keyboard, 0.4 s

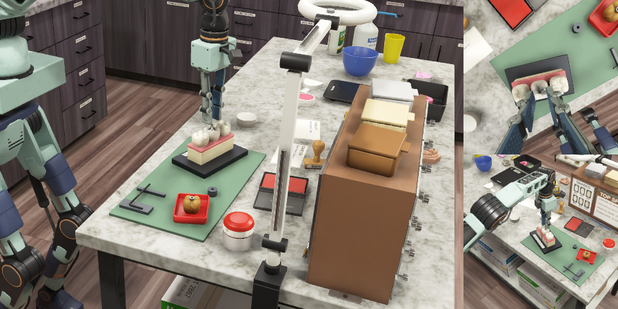R -18 564 1226, 1 100 -1, -61 0 -79, 23. Base. Camera 701, 3 48 88, 100 -5 0

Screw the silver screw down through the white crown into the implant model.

> f9 x6
